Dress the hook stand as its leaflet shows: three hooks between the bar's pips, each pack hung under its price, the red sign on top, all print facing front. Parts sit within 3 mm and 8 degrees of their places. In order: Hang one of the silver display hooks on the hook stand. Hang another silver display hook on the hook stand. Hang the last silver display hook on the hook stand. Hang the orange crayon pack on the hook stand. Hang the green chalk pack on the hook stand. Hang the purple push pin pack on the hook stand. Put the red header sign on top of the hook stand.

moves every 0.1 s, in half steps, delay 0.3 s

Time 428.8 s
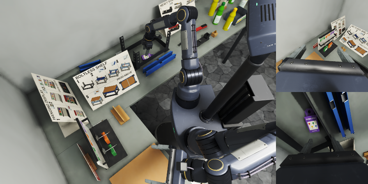C559 R505758496483598493523497403065e561651461 L504668273416550519522500597110e625635292

R497516499
R499506498
hold
hold
hold
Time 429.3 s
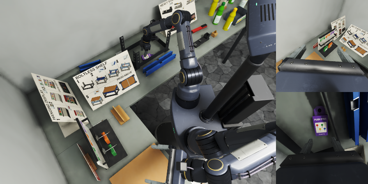C559 R502769503484598494530499405065e558660468 L504668273416550519522500597110e625634292

hold
hold
R500498496
hold
hold
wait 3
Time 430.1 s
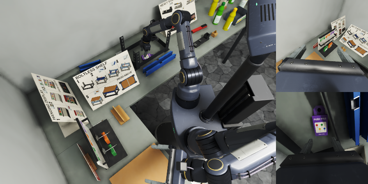C559 R502770502483598494530499405065e557660468 L504668273416550519522500597110e625635292

hold
R501506497
R500516500501502497500
R500530500
R498538501
R497544499502500499500
R499544498
R501538497
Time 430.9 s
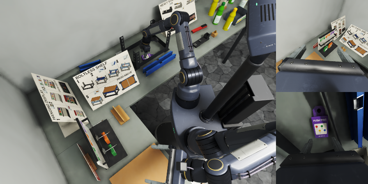C559 R502774502485599494529499404065e556662469 L504668273416550519522500597110e625634292

R502530499501500502487
R502520499
R502508499
hold
hold
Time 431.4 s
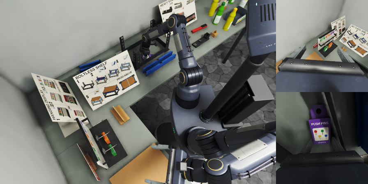C559 R502785503485599495529500404065e553669472 L504668273416550519522500597110e625634292

hold
R501498497500500500496
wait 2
R497498502500492500500
R491496505500484500500
R484496509500474500500
R480496509500468500500
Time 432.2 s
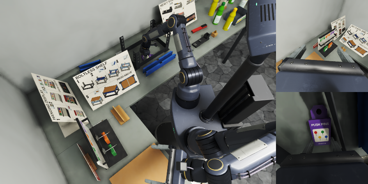C559 R502785502485599495529500404054e553670472 L504668273416550519522500597110e625635292

R480498509502466499500
R480498509502468499500
R485498506500478500500
R493500504500488500515
hold
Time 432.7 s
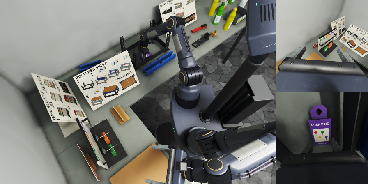C559 R498785505486599492547499412054e552675474 L504668273416550519522500597110e625635292

hold
R501498497500500500500
hold
hold
hold
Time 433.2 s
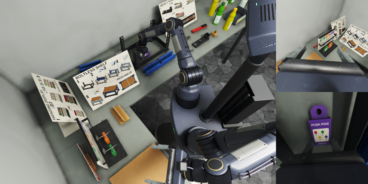C559 R496785506488599490559500420057e551677475 L504668273416550519522500597110e625634292

hold
R510494506497500506500
R520492514491500512500
R530494520488500516500
R531496521486500520500
R532496523486500520500
